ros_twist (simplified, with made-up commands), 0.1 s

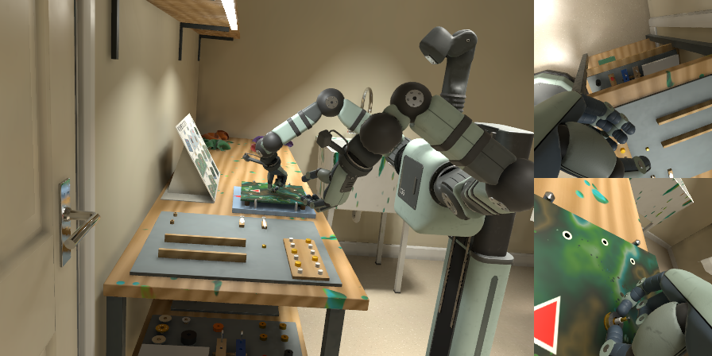R 464 -405 49, 1 0 -100, -66 -75 -1, 6, tips 13 26 91, 16 51 93, 5 38 52, -8 36 47. L 473 335 268, 56 -79 -24, 14 -19 97, 25, tips 12 -21 105, 18 -58 106, 4 -58 106, -10 -58 102. Base. Camera 622 1201 500, -8 -97 -24, -99 5 9

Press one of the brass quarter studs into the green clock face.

right_twist: {linear: {x: 0.000, y: 0.000, z: 0.000}, angular: {x: 0.00, y: -0.03, z: -0.42}}
right_gripper: {position: 0.000}
right_thumb: {thumb_x: 0.020, thumb_y: -0.003, thumb_z: -0.006}
right_index: {index_x: 0.000, index_y: 0.000, index_z: 0.000}
right_middle: {middle_x: 0.000, middle_y: 0.000, middle_z: 0.000}
right_ring: {ring_x: 0.000, ring_y: 0.000, ring_z: 0.000}
left_twist: {linear: {x: 0.000, y: 0.000, z: 0.000}, angular: {x: 0.00, y: 0.00, z: 0.00}}
left_gripper: {position: 0.025}
left_thumb: {thumb_x: 0.000, thumb_y: 0.000, thumb_z: 0.000}
left_index: {index_x: 0.000, index_y: 0.000, index_z: 0.000}
left_middle: {middle_x: 0.000, middle_y: 0.000, middle_z: 0.000}
left_ring: {ring_x: 0.000, ring_y: 0.000, ring_z: 0.000}
cmd_vel: {linear: {x: 0.000, y: 0.000}, angular: {z: 0.00}}
